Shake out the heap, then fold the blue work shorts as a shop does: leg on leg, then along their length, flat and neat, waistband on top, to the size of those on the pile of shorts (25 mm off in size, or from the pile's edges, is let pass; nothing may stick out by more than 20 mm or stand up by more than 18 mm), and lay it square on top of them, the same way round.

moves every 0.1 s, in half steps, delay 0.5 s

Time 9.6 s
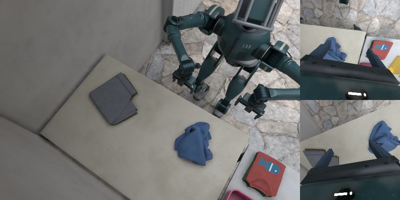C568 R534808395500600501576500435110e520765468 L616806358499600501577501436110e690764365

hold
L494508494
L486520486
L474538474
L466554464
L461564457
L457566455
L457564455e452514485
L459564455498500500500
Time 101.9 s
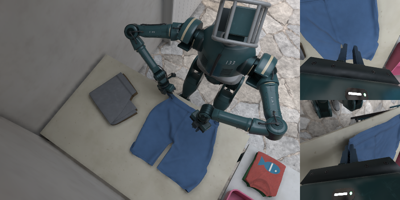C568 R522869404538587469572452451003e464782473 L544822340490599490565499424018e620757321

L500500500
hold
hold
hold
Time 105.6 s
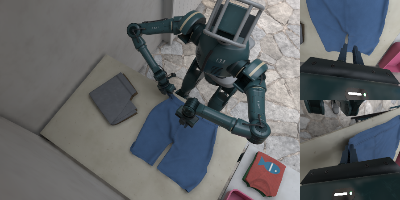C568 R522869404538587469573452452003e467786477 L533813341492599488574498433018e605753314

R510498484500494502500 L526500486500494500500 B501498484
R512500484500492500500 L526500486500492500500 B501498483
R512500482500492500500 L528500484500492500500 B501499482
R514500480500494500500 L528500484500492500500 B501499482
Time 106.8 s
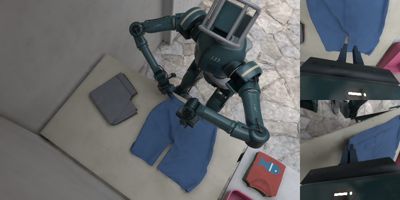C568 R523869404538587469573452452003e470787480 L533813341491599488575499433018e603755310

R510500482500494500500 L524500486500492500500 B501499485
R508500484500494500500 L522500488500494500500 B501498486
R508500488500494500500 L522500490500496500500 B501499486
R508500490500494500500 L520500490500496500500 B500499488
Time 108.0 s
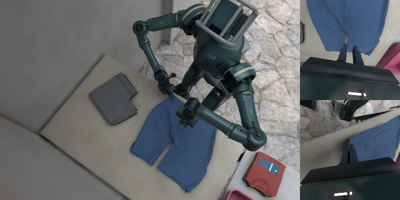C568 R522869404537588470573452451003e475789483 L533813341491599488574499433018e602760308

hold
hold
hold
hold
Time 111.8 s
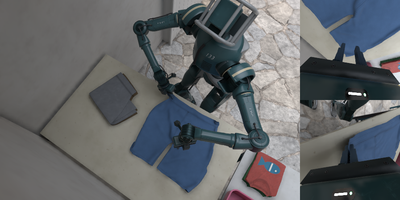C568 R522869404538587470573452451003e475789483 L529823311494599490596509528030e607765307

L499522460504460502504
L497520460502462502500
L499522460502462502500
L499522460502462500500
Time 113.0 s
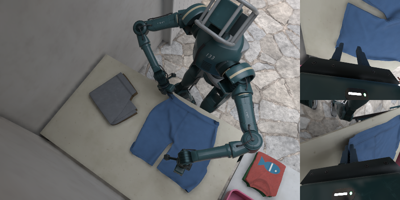C568 R522869404538588470573452451003e475789483 L528837286498600494541507591040e600768307

L503532460502462500503
L503532458502462500500
L501532458502462502500
L503534458502460500500
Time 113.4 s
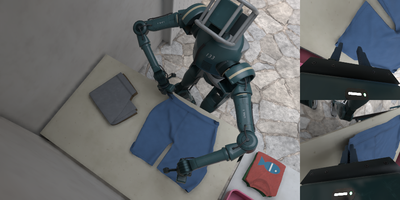C568 R522869404538588470573452451003e475789483 L528843277499600495513505599044e595770307

L505534460502460500503
L502526468502468500500
L500518476500478500500
L500510486500488500500
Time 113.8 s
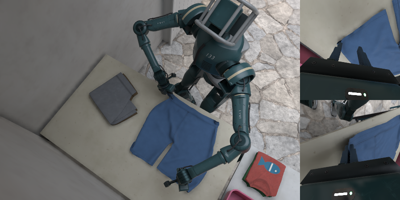C568 R522869404538588470573452451003e475789483 L528850268500600498485502599047e589774307

hold
hold
hold
L488500510
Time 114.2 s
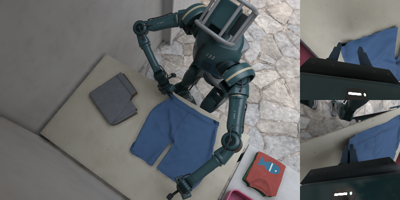C568 R522869404538588470573452451003e475789483 L529856261500600500460500592050e581779309

L472498520500496500500
L454498531500492500500
L443496539500490500500
L437496545500492500500
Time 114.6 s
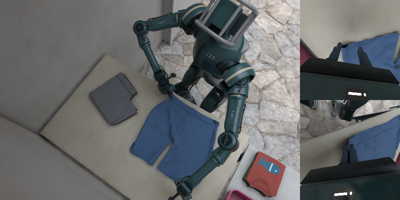C568 R522869404538587470573452451003e475789483 L529857259500600500457500590050e580779309

L435496547498492502500
L435498545498490502500
L439498543500490500500
L450498537500492500500e458494517
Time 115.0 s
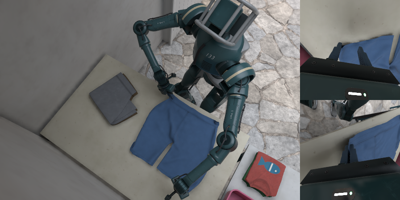C568 R522869404538588470573452451003e475789483 L522856264500600500454500589050e576779311

L464498528500494500500e470492514
L480498514e484498508
hold
hold
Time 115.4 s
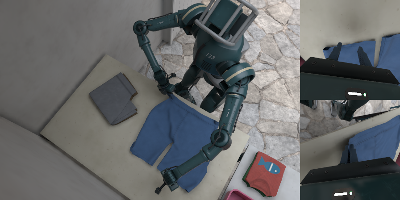C568 R522869404538588470573452451003e475789483 L507855275500600500447500585050e568779314

hold
L486500510498498502500
L470500524496496506497
L449500541496496508500
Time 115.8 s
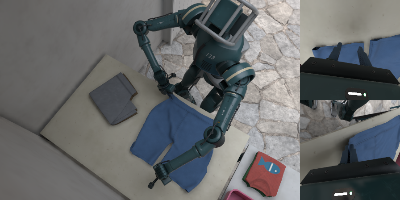C568 R522869404538587470573452451003e475789483 L502855279500600500445500583050e564778316

L437500551494494510500
L429500555492494512500
L429500555492494512500
L431500555492494512500
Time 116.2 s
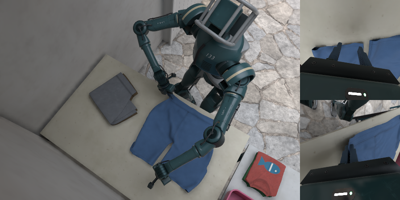C568 R522869404538588470573452451003e475789483 L500855280499600499444500583050e563778316

L431500555492494512496
L431500553494492510500
L433504555494492510496
L437510557494492508500
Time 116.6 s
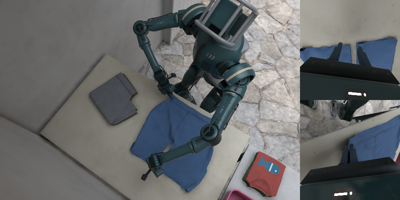C568 R522869404538588470573452451003e475789483 L488855290492599494441500580047e558777319

L441518559494492508500
L443526559494492508500
L449530559494492508500
L457526551494492506500
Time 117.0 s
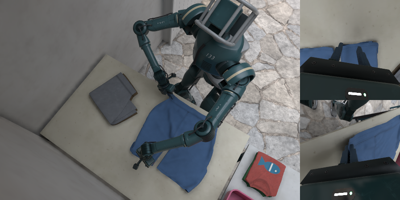C568 R522869404538588470573452451003e475789483 L473855301485598488436500577042e550778325

L470520538496494504500
L484512520
hold
hold
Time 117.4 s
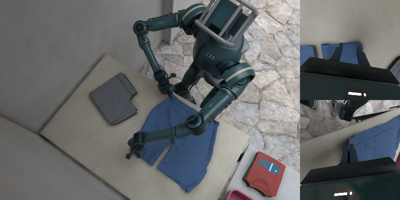C568 R522869404538588470573452451003e475789483 L460860315480596482431499573042e540782335

hold
L500502506500498500492
L500506512502494498480
L500512520504490496500
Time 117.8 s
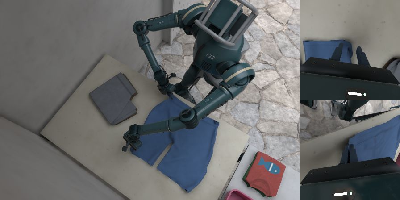C568 R522869404538587470573452451003e475789483 L455863320479596480429500571042e537785340

L500514524504488496480
L502516526504486496500
L502516524504486496494
L500514522504490496500
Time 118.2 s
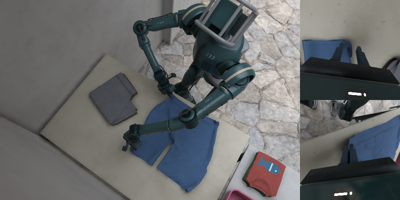C568 R522869404538588470573452451003e475789483 L456864321480596480428500569030e536785341

L500508516502492496500
L500504508
L500502502
hold
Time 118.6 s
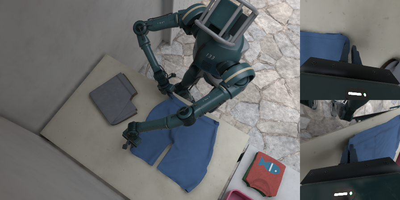C568 R522869404538588470573452451003e475789483 L456867327485597481422500562004e534788346

hold
hold
hold
hold
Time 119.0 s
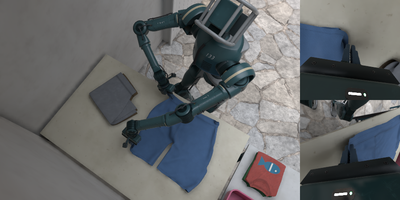C568 R522869404538588470573452451003e475789483 L456868329487597482420500559004e533789349

L498500500
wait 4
L500504500
L500508500
L502512500502500500500
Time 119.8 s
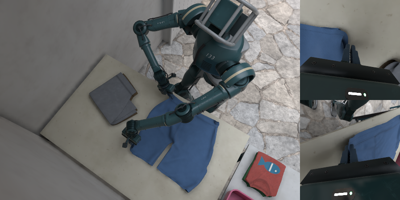C568 R522869404538587470573452451003e475789483 L455868329487597482420500560004e532790350

L502512500
L500512500
L500512502
L500512502
L500512500
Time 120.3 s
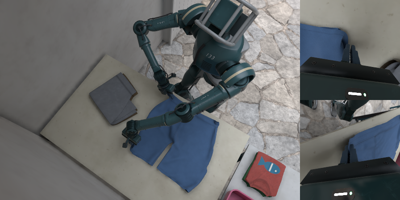C568 R522869404538587470573452451003e475789483 L455870329487598482420500560004e532791350

L500512500
L500512500
L500512500
L500500500
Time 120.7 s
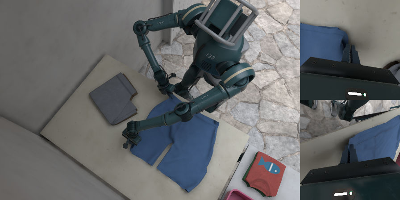C568 R522869404538587470573452451003e475789483 L456872329487598482420500559004e532793352

hold
hold
hold
hold
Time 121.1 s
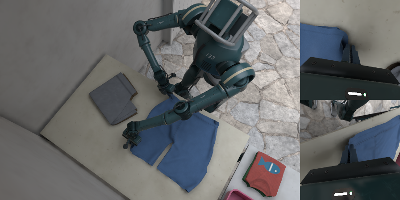C568 R522869404538588470573452451003e475789483 L455874329487598482420500559004e531795356

hold
hold
hold
L498502498
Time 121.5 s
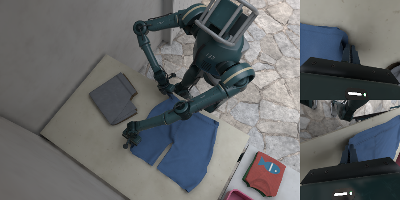C568 R522869404538587470573452451003e475789483 L455874329487598483420500559004e531795355

L496502500
hold
hold
L500504500
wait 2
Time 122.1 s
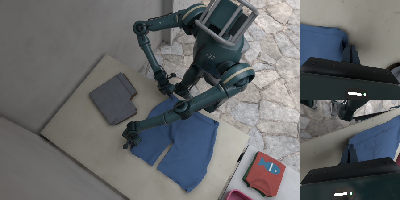C568 R522869404538588470573452451003e475789483 L455874329487598482419500559004e531796358

Le494512528
hold
hold
L498504500500498502500
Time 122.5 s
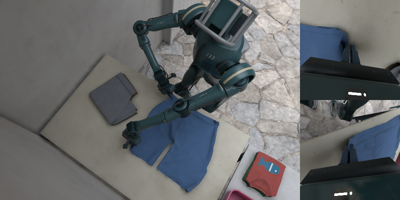C568 R522869404538588470573452451003e475789483 L455874329487598482420500559004e530796359

hold
hold
L492500498498500506500e507486460
L494500498498498508500e525468416
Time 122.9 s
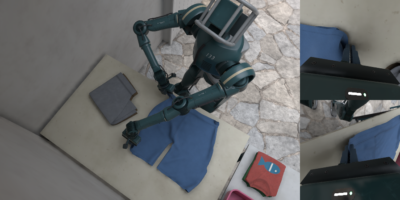C568 R522869404538587470573452451003e475789483 L455874329487598482420500559004e530798363

L504502500500496510500
L508502502500496510500
L504502504500496512500
L500502502498496512500
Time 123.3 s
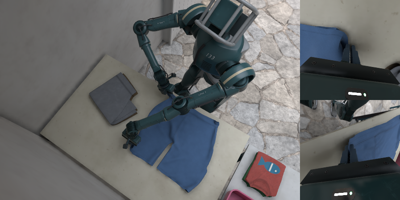C568 R522869404538587470573452451003e475789483 L454874329485597482419499559004e530797360

L500502502500498508500
hold
hold
L500502502500500500500
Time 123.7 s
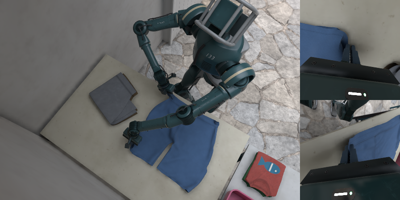C568 R522869404538587470573452451003e475789483 L455874329478596480418493556004e535791345

hold
hold
hold
L498504502500500502500
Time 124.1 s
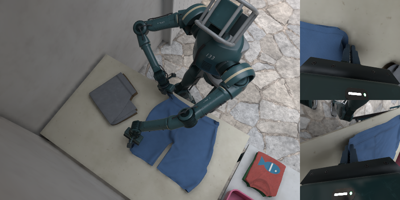C568 R522869404538588470573452451003e475789483 L455873329475595479417490556004e536789343

L494504502
L490502502500500506500
L484502504500498508500
L482502502500498510500
L480502504498500510500
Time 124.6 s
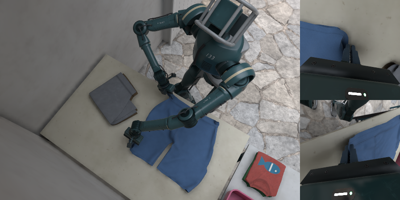C568 R522869404538587470573452451003e475789483 L455873329474594479417490555004e536789343

L480502502498500510500
L480502500498498510500
L482502498498498510500
L480502498498500510500
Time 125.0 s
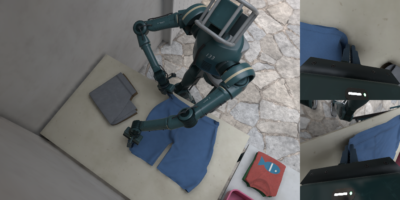C568 R522869404538588470573452451003e475789483 L452873329469593478417485555004e536790343

L480500498498500510500
L480500498496498510500
L482500496496498512500
L482500498496498512500
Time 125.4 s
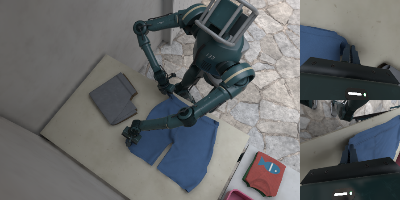C568 R522869404538588470573452451003e475789483 L448873329464590477418481554004e535790345

L484500496498498508500
L486500498498498506500
L490500498498500504500
hold
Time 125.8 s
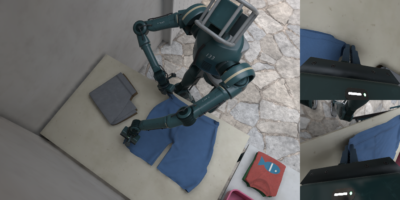C568 R522869404538587470573452451003e475789483 L444873329458587474419477554004e535791346

hold
hold
L500492500500500498510
L500480498500500496528
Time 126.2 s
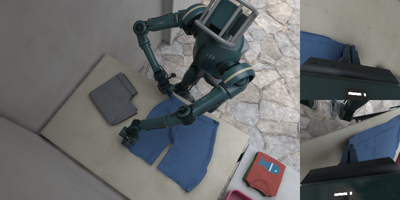C568 R522869404538588470573452451003e475789483 L442873328454584472420474553004e534792348

L502468498502502490500
L506462500502502484536
L510458504502502480500
L512458508502502478527
L514466506504502482500
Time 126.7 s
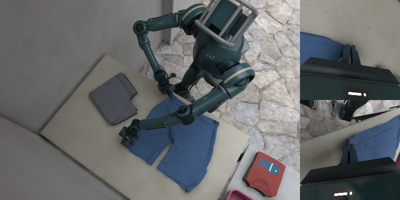C568 R522869404538587470573452451003e475789483 L442871328455585472419475554015e534791347

L512476506502502488500
L508488504
L502496500500500498500
L502500498
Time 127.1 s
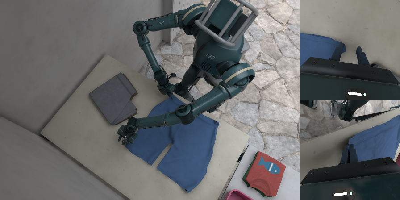C568 R522869404538587470573452451003e475789483 L444862329466591474418485555051e532787348

hold
hold
hold
R502500498 L502500498 B501499500
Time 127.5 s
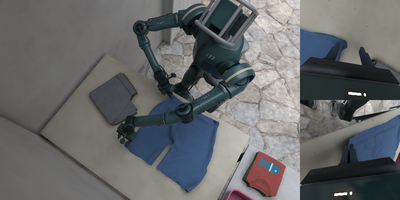C568 R522869404538587470573452451003e475789483 L445859330471592476417488555060e532784347

R506500496 L504500496 B501497500
R508500494 L508500494 B502495500
R512500492 L510500492 B503494501
R514500488 L514500488 B505492501
R518500484 L516502486 B506490501
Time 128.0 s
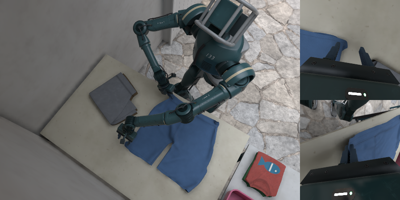C568 R522869404538588470573452451003e475789483 L445859330471593476417489555060e532784347

R520500484 L518500486 B506488500
R522500484 L520500484 B506487500
R524500482 L524500482 B507487501
R524500482 L524500482 B508486501
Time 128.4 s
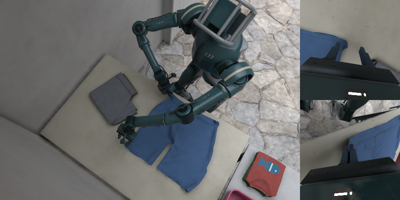C568 R523869404538588470573452452003e473790482 L446859329471593476417489555060e532783345

R526500480 L524500480 B508486501
R526500480500502500500 L526500482 B508485501
R526500482 L524500484 B507486501
R524500482 L524500482 B507486501
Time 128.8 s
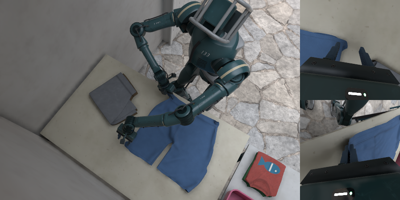C568 R523869404538588470573452452003e469791481 L445859330471593476417489555060e531781343

R522500482 L522500484500502498500 B507487501
R522500484 L520500484 B506488501
R520500486 L518500486 B506489500
R516500488 L516500488 B505491500
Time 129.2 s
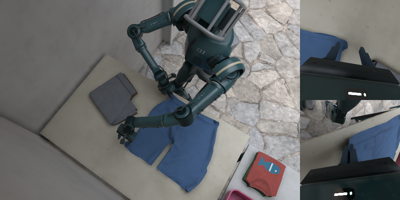C568 R523869404538588470573452451003e465792479 L445859329471593476417489555060e530778342

R512500490 L514500490 B504493500
R510500492 L510502492 B503494501
R508498494 L508500494
B501498500
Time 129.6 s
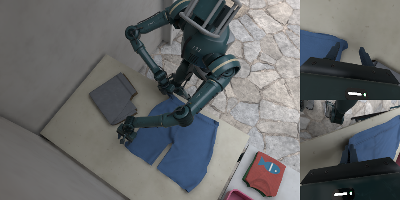C568 R523869404537588470573452451003e462794478 L445859329472593476417489555060e529777341

hold
hold
hold
L498506504
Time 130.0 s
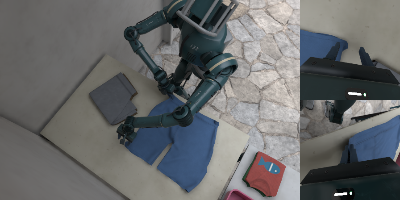C568 R523869404538588470573452451003e460794477 L445859329472593476417489555060e529777341

L494512508502500500495
L490520512504500498500
L488524516506500498494
L488528516506500498500
L488528518506502498500
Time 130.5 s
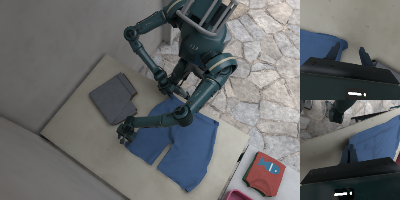C568 R523869404538588470573452451003e460794477 L445859329472593476417489555060e529777341

L488522514
L492516510502500500500
L496508504502500500500
hold
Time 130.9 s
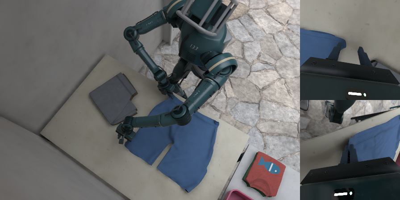C568 R522869404538588470573452451003e460794477 L443863332473594479417488555051e526781344

hold
hold
L500502500
L500506500
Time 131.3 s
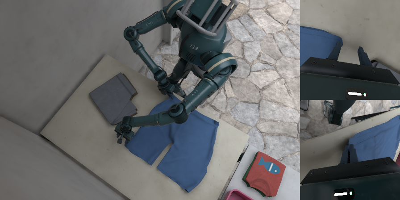C568 R522869404538588470573452451003e460794477 L441868335473595481417488555051e524784347

L500510500
L500512500
L500512500
L500512500
L500512500
